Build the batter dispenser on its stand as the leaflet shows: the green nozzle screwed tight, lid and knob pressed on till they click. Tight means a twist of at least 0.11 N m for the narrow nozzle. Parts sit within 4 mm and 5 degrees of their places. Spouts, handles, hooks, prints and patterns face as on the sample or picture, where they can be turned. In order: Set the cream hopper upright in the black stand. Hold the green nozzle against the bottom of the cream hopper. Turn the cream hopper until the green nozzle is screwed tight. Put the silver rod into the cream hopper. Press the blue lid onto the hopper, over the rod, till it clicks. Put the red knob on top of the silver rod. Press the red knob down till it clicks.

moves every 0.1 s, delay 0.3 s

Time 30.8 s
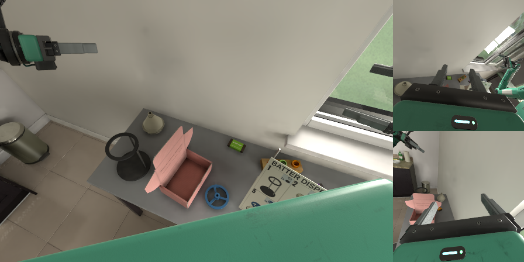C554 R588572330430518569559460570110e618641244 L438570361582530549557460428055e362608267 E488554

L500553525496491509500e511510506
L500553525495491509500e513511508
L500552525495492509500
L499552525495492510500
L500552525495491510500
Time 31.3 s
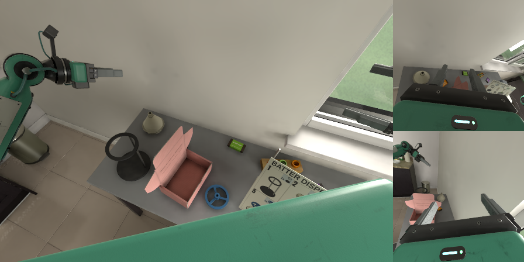C554 R588572330430518569559460570110e618641244 L439599376568547556573466441055e366612268 E488554

L500552525496491509500
L500552525496492509500
L499552525495492509500
L499551525495491509500
L500552524496491510500
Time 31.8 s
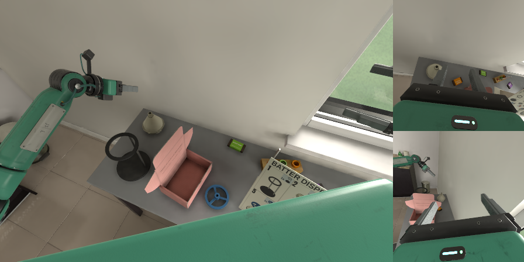C554 R588572330430518569559460570110e618641244 L439627390550562560586474456055e374617274 E488554

L500552524496491510500
L499551524495492509500
L499550524495492509500
L499549523496492509500
L499546521496492508500
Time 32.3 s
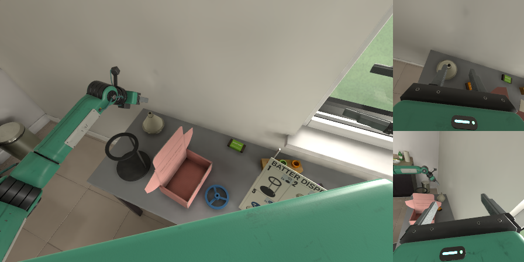C554 R588572329430518569559460570110e618641244 L439655404529575560595487471055e386621283 E488554

L499534516497494506500
L500522510498496504500
L499510503499497503500
L499502500
hold
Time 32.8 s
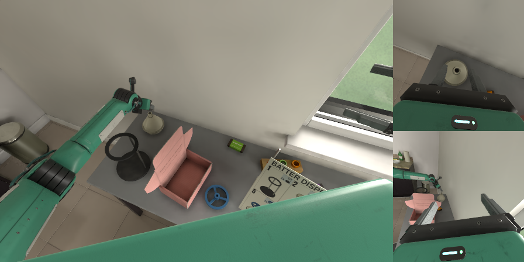C554 R588572329430518569559461570110e618641243 L439678415511582557599499483055e404621294 E488554

hold
hold
hold
L499498498
hold
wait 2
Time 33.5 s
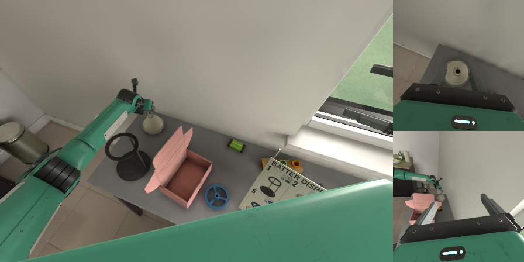C554 R588572329430518569559460570110e618641243 L439680416508582556599500485055e407620296 E488554

hold
L500503499
L500508500
L501516502
L501521502
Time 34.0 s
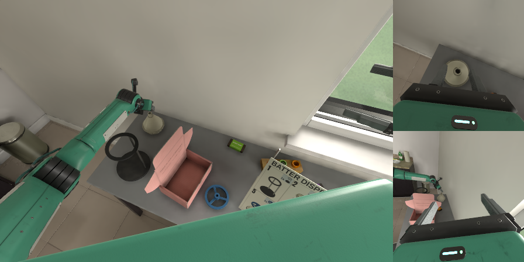C554 R588572329430518569559460570110e618641243 L438680415508582556599500485055e406621296 E488554

L501522502
L501519501
L500513499
L500508498
L499503498
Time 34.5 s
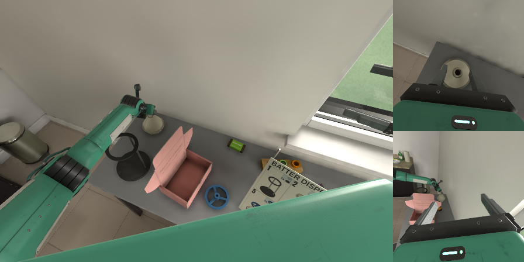C554 R588572329430518569559460570110e618641243 L439690417508582556599500485055e412621298 E488554

hold
hold
L499499499500500500460
L499499499500500500460
L499498499500500499460
L499498498500500499471
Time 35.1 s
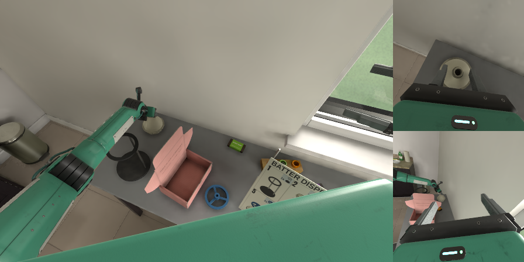C554 R588572329430518569559460570110e618641243 L439693417508582556599500485055e415621299 E488554

hold
hold
L500496499
L500491499
L499483499
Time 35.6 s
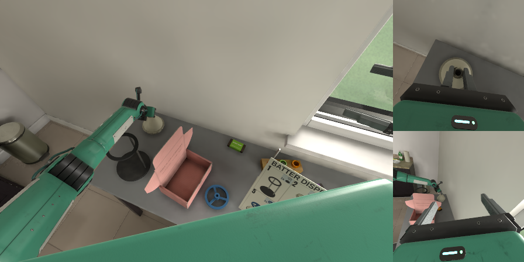C554 R588572329430518569559460570110e618641243 L439693417509582556599500485023e415621298 E488554

L499476498
L499474498
L499479498
L500487499
L500494499
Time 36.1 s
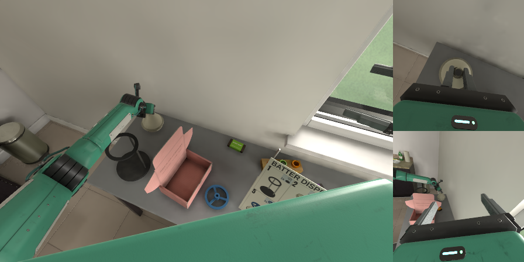C554 R588572329430518569559460570110e618641243 L439686417509582556599500485023e412621298 E488554

hold
hold
hold
hold
hold
hold
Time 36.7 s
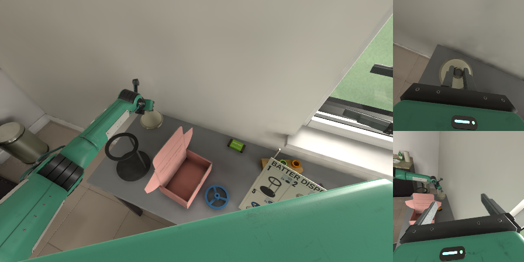C554 R588572329430518569559460570110e618641243 L439682417509582556599500485023e409620298 E488554

hold
R493500500498499501460 L499493497501500499500
R485500502496498502460 L498486495502500498500
R475501505493498503461 L496477491503500495500e485505489
R465502508491497503500 L495471487504501491500e479507484
R455503511488495505500 L493466482505501487500e472509477
R448504514485494506500 L492463479507501484500e468510472
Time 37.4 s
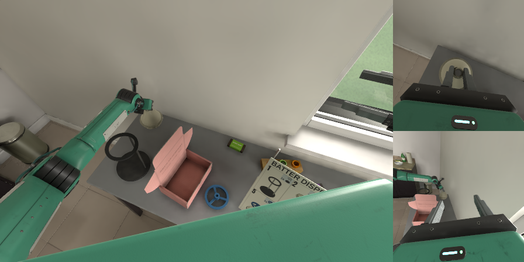C554 R584573330428520567558465573065e618640244 L439678416510581558599498485023e406620296 E488554

R445504516484494507500 L492462477508501482500
R444504515483494506500 L491462476508501481500
R444504514483493506500 L491462475508501481500
R444504515483493506500e512476550 L491461475508501481500
R444504515483493505500e503479556 L491461475508501481500
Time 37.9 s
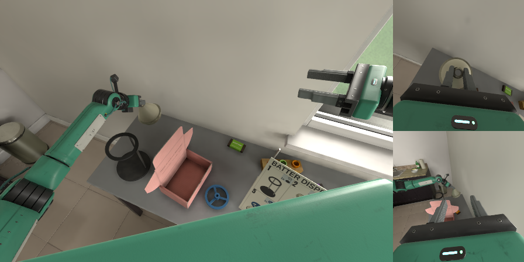C554 R559575338420527553553490584058e628633254 L436660406531569566595474482023e392625283 E488554

R444503514483492505500e494483559 L491462475508501481500
R445503515483492505500e482490559 L490462475508501481500
R445503515483492505500e469498558 L490461475508501482500
R444503514482492504500e458504555 L490460475508501482500
R444502514482491504500 L490461474508501481500
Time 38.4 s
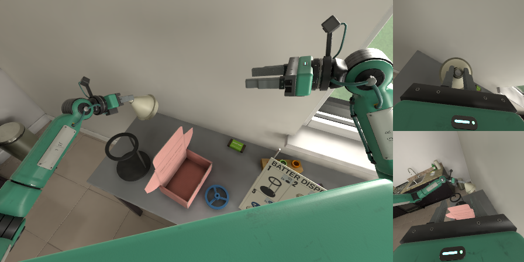C554 R529577346411533531540523589058e632622281 L431641393552545573581446475023e380628265 E488554

R444501514483491505500 L490461474508501481500
R444502514483492505500 L490461474508501481500
R445502514483492505500 L490460474508501481500
R445501514482492505500 L490461473508501481500
R446500514482492504500 L490461473508500482500e518519482
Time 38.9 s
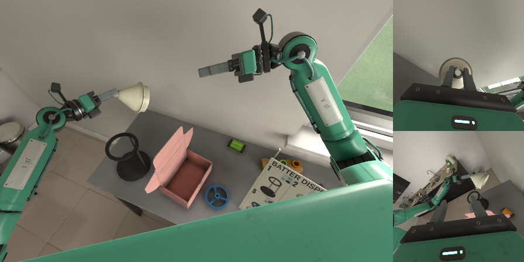C554 R500579354405532506523553582058e612623307 L426621380563515576559427465023e375632250 E488554

R446500514483492504500 L490461474508500482500
R447499513483491504500e442498520 L490461474508501481500
R449499512483492503500e443495516 L489461474508501481500
R455499510485493502500 L490464476507501483500
R464498508487495502500 L492469479507501486500
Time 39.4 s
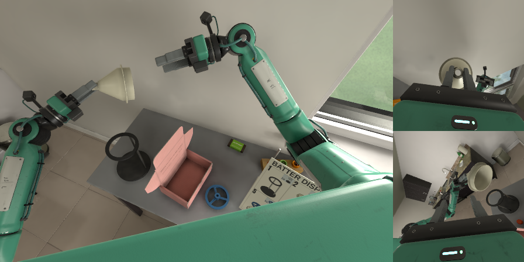C554 R472580362404523483507577563058e585624322 L420600367564483575532417454023e381639238 E488554

R476498506491496502500 L495478484505500490500
R485498503494497501500 L498485490503500493500
R494498501 L500491495
L501496498
L501498499501500500500
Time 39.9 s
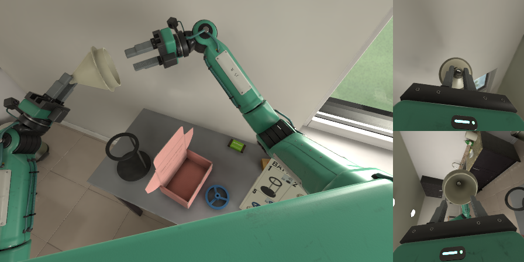C554 R452580367407514467498590544058e562621328 L415585356557460572510417445023e391646233 E488554

hold
hold
L502499499500500499500
hold
hold
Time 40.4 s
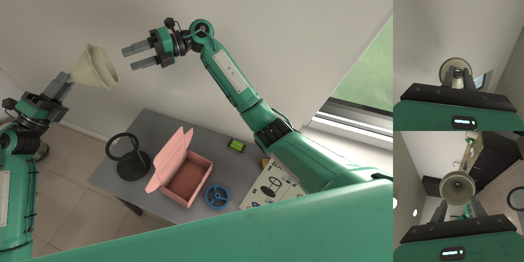C554 R451580367407514466498591542058e560620329 L415584356557458571508418444023e392647233 E488554

R503498498
hold
hold
hold
R501499499
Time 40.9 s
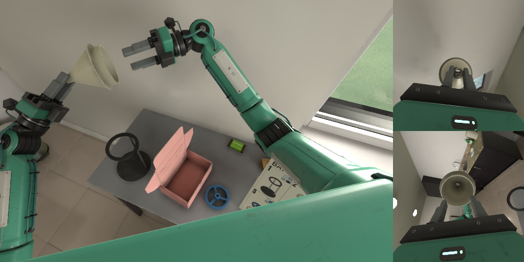C554 R451580367407514467498591542058e560620329 L415584356556457571508417444023e392647233 E488554

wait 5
L503498499
hold
L503498499
hold
hold
R496499497
R490500495
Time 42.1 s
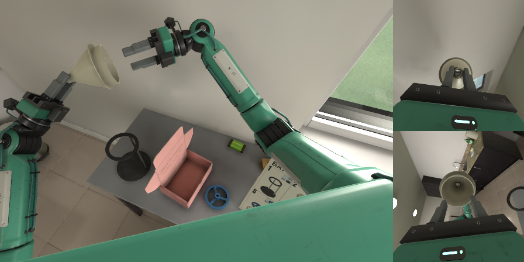C554 R451580367407514467498591542058e560620329 L416584356556457571508417444023e392647233 E488554

R481501492
R474501489500499500500
R472501488
R476501490
R484502492
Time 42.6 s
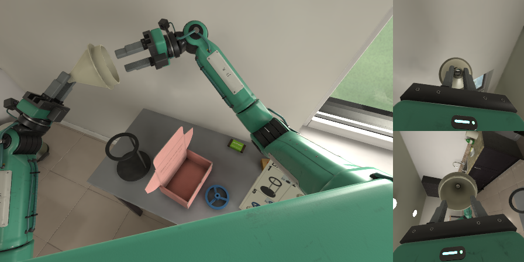C554 R445580365407514466498591542058e557620329 L416584356556458571508417444023e392647233 E488554

R491501495500500500525
R497500497
hold
hold
hold
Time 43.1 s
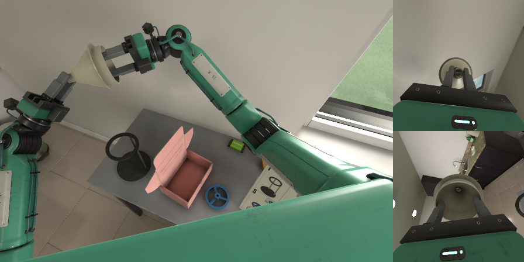C554 R435581361407514465498591542079e550619329 L416584356556457571508417444023e392647233 E488554

hold
L502498498500500500529
hold
hold
hold
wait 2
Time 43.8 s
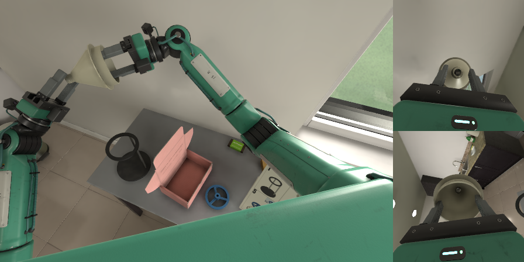C554 R435582361407514465498591542080e550619329 L416584356556457571508417444052e392647233 E488554

R506499500500500500500 L497501496
R509501501501500498500 L492503492500500501500
R511507500503499495500 L487506487501499504500
R509513497505498491500e505494506 L485508484501499507500
R504520495507498487500 L483512481501498511500
R498525493509498484500 L483514479502497514500
R496528492509497483500 L484515479502496517500
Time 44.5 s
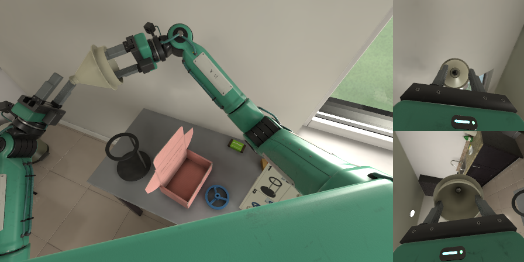C554 R437583362408518465501590544080e552618329 L412586353557458571510418444052e392647230 E488554

R497528491509497483500 L487515480502496519500
R497528492509497483500 L488514481502496519500
R498527492509497483500 L488515481502496519500
R498527492509497483500 L488515481502496519500
R498527492509497483500 L488515481502496520500
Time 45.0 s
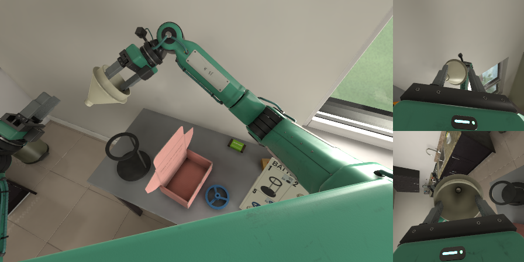C554 R437597359419548466523579557080e554612334 L403593343562472574534425443052e386643218 E488554

R497527492509497483500 L488515481502496520500
R498527493509497483500 L487514481502496520500
R498526493509498483500 L487515481502496519500e499493482
R498525493509498483500e478489501 L487515481502496519500
R499526493509497483500 L487515481502496519500
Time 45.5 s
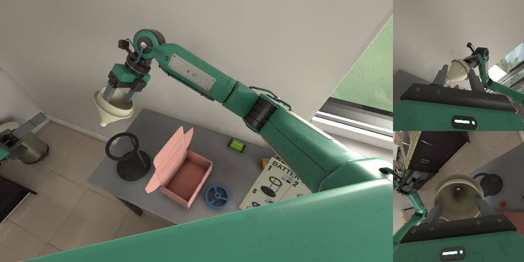C554 R434612355441576473541557571080e549604338 L396602334562492578562445444052e381638205 E488554

R499525492509497483500 L486515481502496520500
R499524493509497482500 L486514481502496519500
R499524493509497483500 L486514482502497519500
R498523493508497484500 L488512484502497517500
R499520494507498486500 L491510486501497514500
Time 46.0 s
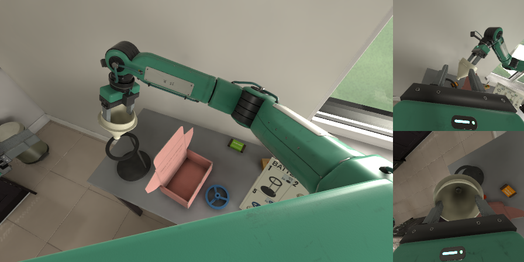C554 R433627352469594486552529580080e539598339 L388611324556510582581473448052e381635194 E488554

R500514495506498489500 L494507490501498510500
R501508497504499493500 L496504494501499506500
L499501497500499503500
hold
L502499499500500500500
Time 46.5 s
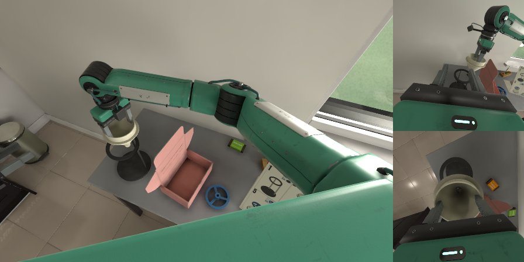C554 R432639350497600499553503585080e526593337 L382617317547522586588498452052e383632185 E488554

hold
R501499498
hold
hold
L502498499
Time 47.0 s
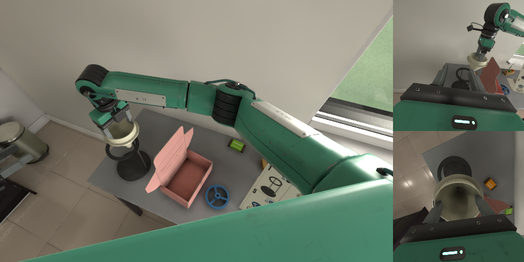C554 R432640350500600500552500585080e525592337 L381618317546523586588500453052e384632184 E488554

hold
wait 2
R497502501
R492508503
R486516506
R482522507
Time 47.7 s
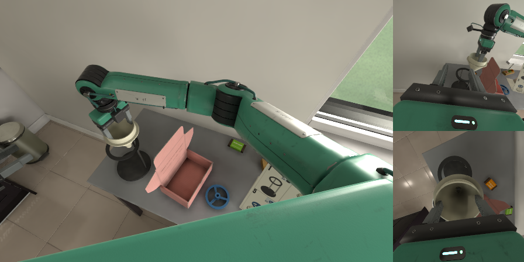C554 R432640350499600500552500585081e525593337 L381618317546522586588500453052e384632184 E488554

R482529507
R486533505
R493535503
R498533501
R502529499
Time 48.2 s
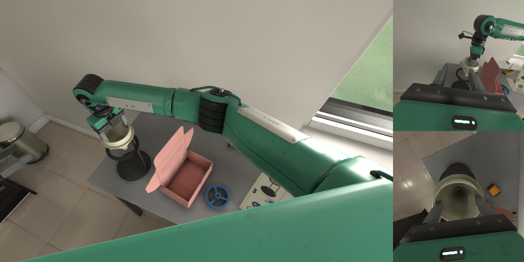C554 R423652353500600500552500585081e516594332 L381618317546522586588500453052e384632184 E488554

R502523498
R502516499
R501511499
R501507499
R502504499
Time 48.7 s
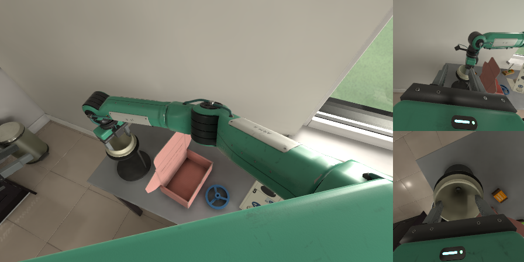C554 R421668354499600500552500585081e511599326 L381617317546523586588500453052e384632184 E488554

hold
hold
hold
hold
R501499499
hold
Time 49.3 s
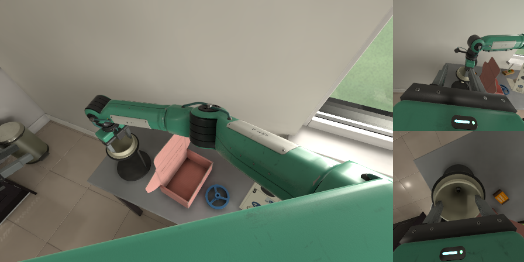C554 R421671354500600501552500585080e510600325 L381618317546522586588500453052e384632185 E488554

R501498499500500500490
R501498499500500500490
R501499499500500500487
R502499499
hold
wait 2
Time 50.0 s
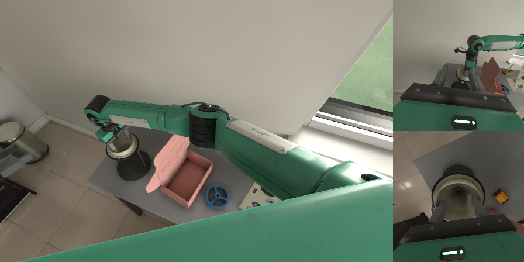C554 R421671354500600501553500585058e509600325 L381618317546522586588500453052e384632184 E488554

hold
R501493499
R502485499
R506475500
R512469502500501501494e515495512
R522465504501503501500
R532464506502504501500
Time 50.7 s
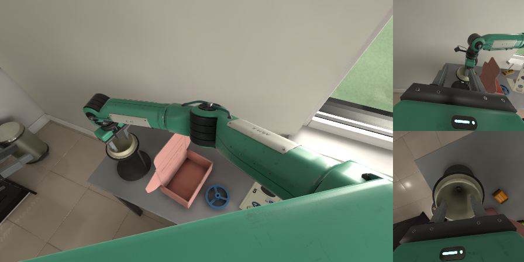C554 R421668354500600501552500585058e510599326 L381618317546522586588500453052e384632184 E488554

R541464508502505502500
R547466508502505502500
R549468508503506502500
R549469508503506502500
R550473508502506502500
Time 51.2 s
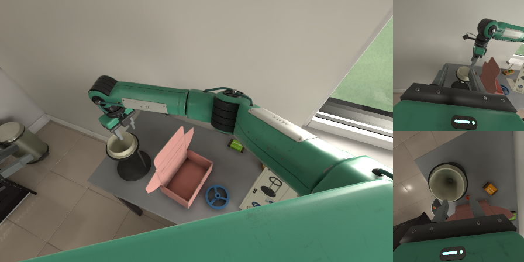C554 R434651357497600503557499582052e527597336 L381618317546522586588500453052e384632184 E488554

R552478506502506502500
R555486504502506502500e552503502
R558493503502506501500
R559498502502506501500
R558499501503505502500
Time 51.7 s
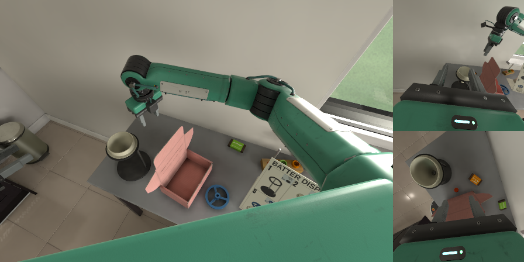C554 R459636361494599509565497576052e555594343 L381618317546522586588500453052e384632184 E488554

R558500500503505502500
R559500500503506502500
R559501501502506502500
R559500501502506502500
R559500501502506501500
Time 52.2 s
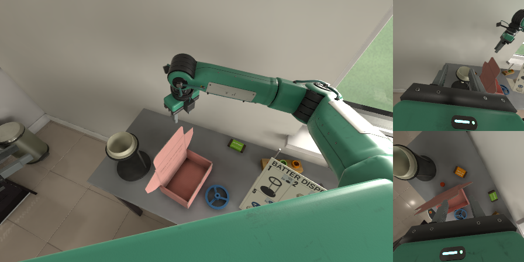C554 R489635363491599515573496569052e585596340 L381618317546522586588500453052e383632184 E488554

R558501500503506501500
R558503498503505502500
R557507496503505502500
R555512493503506502500
R554516490503506502500
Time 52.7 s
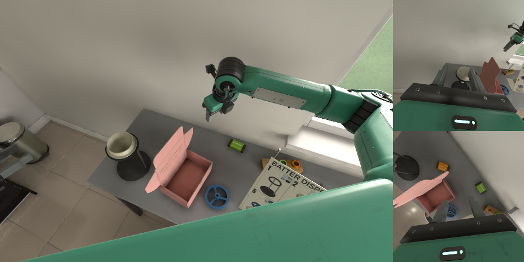C554 R519636364490597520580496560052e614593327 L380618317546522586588500453052e383632184 E488554

R553519489503506502500
R552520488502506502500
R552521487502505502500
R553521487503505501500
R553520487503506501500
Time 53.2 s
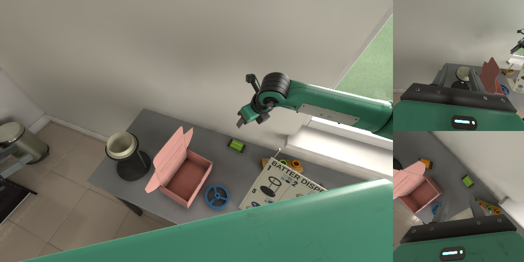C554 R548643361488596527586497551052e639587306 L380618317546522586588500453052e383632185 E488554

R552520487503506502500
R552520487503505502500
R552521487503505502500
R551521488503506502500
R549522489503506502500
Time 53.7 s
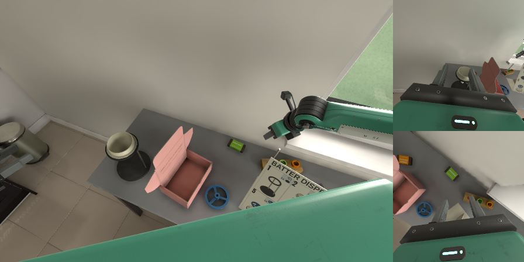C554 R575654355488594532591498542052e654573285 L380618317546523586588500453052e383632185 E488554

R541525491502504501500
R530529494501503501500
R517534499501502501500
R507537503
R501536505
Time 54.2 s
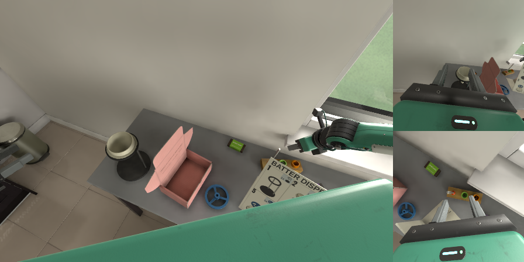C554 R601666349488592538594499533052e658560274 L380618317546523586588500453052e382632185 E488554

R499532504
R498524502
R499515501
R499506500
hold
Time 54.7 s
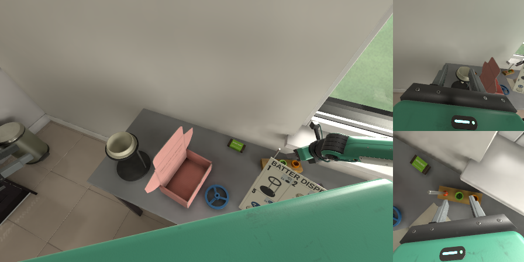C554 R605685351487591539595500531052e656570278 L380618317546523586588500453052e382632185 E488554

hold
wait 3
R499499500
R498499500
hold
hold
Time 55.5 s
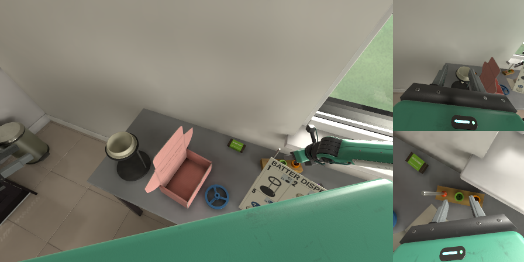C554 R605689351487591539595500531052e655574279 L380618317546523586588500453052e382632185 E488554

hold
R500504499
R499510500
R498519502e495514508
R498526503e493519510
R498530504e491523511
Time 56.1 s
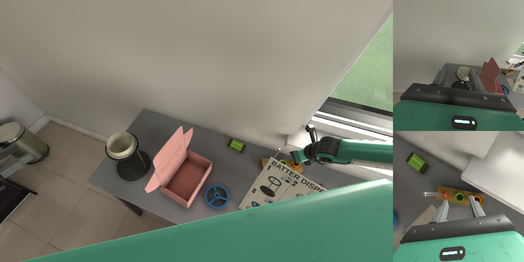C554 R604690352487591539595500531052e655575280 L380618317546523586588500453052e382632185 E488554

R498532503
R498527502
R499522500
R500514500
R500508500
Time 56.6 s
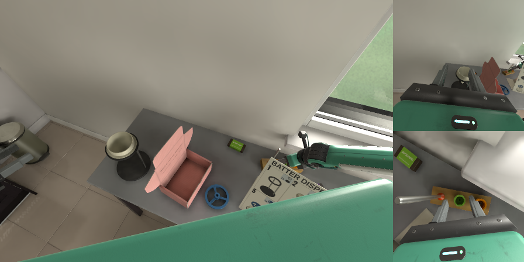C554 R603704354487591539595500531052e651585284 L380617317546523586588500453052e382632185 E488554

hold
R500500499
hold
R500500499500500500460
R500499499500500500460
